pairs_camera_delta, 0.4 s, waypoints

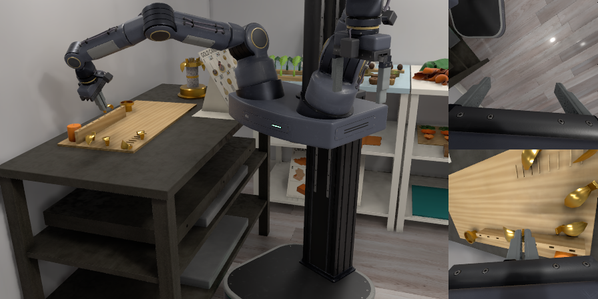R -430 -154 1724, 19 67 72, -30 74 -60, 4. L 282 -122 1024, 3 93 36, 54 29 -79, 110. Base. Camera 581, -3 -93 -35

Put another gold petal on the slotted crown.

R: position x=+1 y=-2 z=+5 rotation rx=-0.3 ry=+0.0 rz=+0.1 grip=-4 | L: position x=+2 y=-5 z=+5 rotation rx=-0.4 ry=-0.1 rz=+0.1 | base forward=-69 left=-46 turn_left=-0.3
